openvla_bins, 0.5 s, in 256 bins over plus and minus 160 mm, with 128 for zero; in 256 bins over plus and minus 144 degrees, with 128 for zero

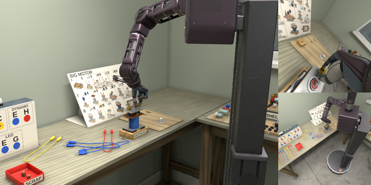R -4 52 1516, 0 97 26, 58 -21 79, 10, tips 13 23 104, 13 55 105, 6 37 62, -8 34 56, -18 33 50. Base. Camera 599, 0 -97 -26

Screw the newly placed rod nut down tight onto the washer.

128 130 128 128 115 124 0 129 135 126 129 119 125 128 128 126 128 127 126 128 128 127 128 128 128
